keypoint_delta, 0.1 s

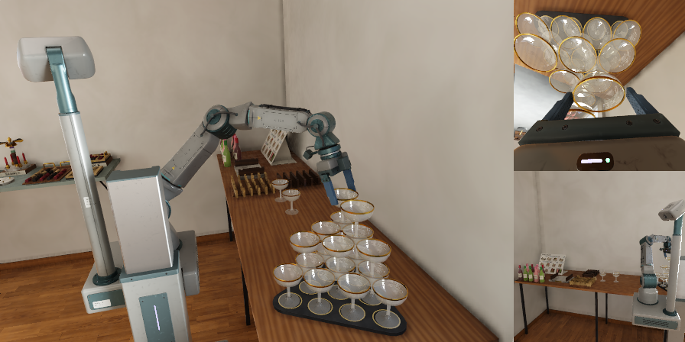R 237 405 947, 26 94 -21, 67 -2 74, 100. Base. Camera 729, -2 31 95, 100 6 0

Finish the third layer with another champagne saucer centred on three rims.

R499474504500499499498501500 B500500500
